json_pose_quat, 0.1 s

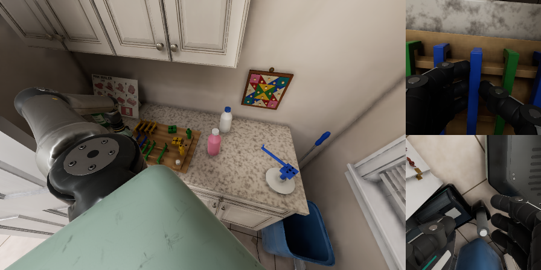R 60 -326 559, -1 0 -100, 0 100 0, 40, tips 0 -30 145, 23 28 146, 0 28 146, -23 28 146. L 149 748 977, -6 -9 -99, -50 86 -5, 6, tips 0 13 144, 23 -11 146, 0 -10 146, -23 -10 147. Base. Head 45 48. Camera 108 58 1666, 47 47 -74, 70 -71 0
{"right": {"position": [0.060, -0.326, 0.559], "rotation": [0.007, 0.001, -1.000, 0.002], "gripper": 0.040, "thumb": [0.000, -0.030, 0.145], "index": [0.023, 0.028, 0.146], "middle": [0.000, 0.028, 0.146], "ring": [-0.023, 0.028, 0.146]}, "left": {"position": [0.149, 0.748, 0.977], "rotation": [0.041, 0.260, -0.964, 0.035], "gripper": 0.006, "thumb": [0.000, 0.013, 0.144], "index": [0.023, -0.011, 0.146], "middle": [0.000, -0.010, 0.146], "ring": [-0.023, -0.010, 0.147]}, "base": [0.000, 0.000, 0.000], "head": [0.780, 0.838]}

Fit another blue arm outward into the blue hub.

{"right": {"rotation": [0.007, 0.001, -1.000, 0.001]}, "left": {"position": [0.160, 0.736, 1.007], "rotation": [0.042, 0.235, -0.970, 0.035], "gripper": 0.000, "thumb": [0.000, -0.011, 0.130], "index": [0.023, 0.001, 0.141], "middle": [0.000, 0.002, 0.141], "ring": [-0.023, 0.004, 0.140]}, "head": [0.778, 0.838]}
